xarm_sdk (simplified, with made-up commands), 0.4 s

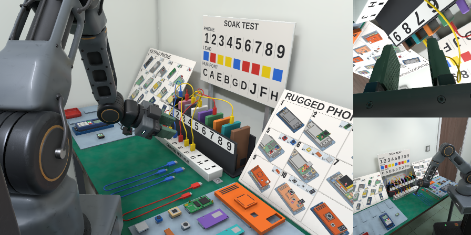R 494 -184 947, 32 -83 -46, 89 9 45, 38. Base. Camera -269 -231 1307, 92 3 -39, 3 -100 0
arm.set_servo_cartesian([494.0, -184.3, 946.6, 136.1, 49.8, 59.3])
arm.set_gripper_position(343)
base.move(0.0, 0.0, 0.0)

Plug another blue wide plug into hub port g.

arm.set_servo_cartesian([505.1, -185.9, 911.3, 150.5, 60.5, 83.7])
base.move(-0.1, 0.0, 0.0)
